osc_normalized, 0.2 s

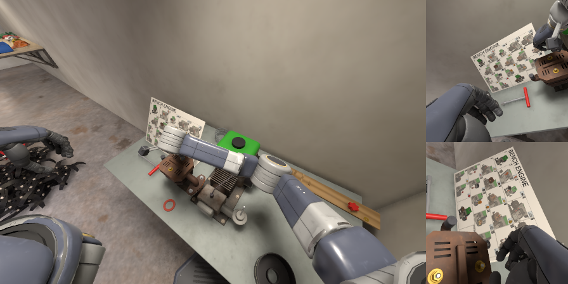R 491 174 223, 5 -12 -99, 94 34 0, 7, tips 17 31 106, 18 63 108, 6 43 74, -10 40 66, -22 40 59. L 297 436 412, 0 -1 -100, -99 17 0, 35, tips 15 -22 124, 21 -72 126, 4 -72 125, -13 -73 121, -28 -74 110. Base. Head 5 47. Camera 112 10 721, 68 5 -73, 8 -100 0

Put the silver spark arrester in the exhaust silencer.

[-0.094, -0.157, 0.168, 0.034, 0.017, -0.085, 0.85, 0.000, 0.000, 0.000, 0.000, 0.000, 0.000, 0.000, 0.000, 0.000, 0.000, 0.000, 0.000, 0.000, 0.000, 0.000, 0.000, 0.000, 0.000, 0.000, 0.000, 0.000, 0.27, 0.000, 0.000, 0.000, 0.000, 0.000, 0.000, 0.000, 0.000, 0.000, 0.000, 0.000, 0.000, 0.000, 0.000, 0.000, 0.000, 0.000, 0.000, 0.000, 0.000]
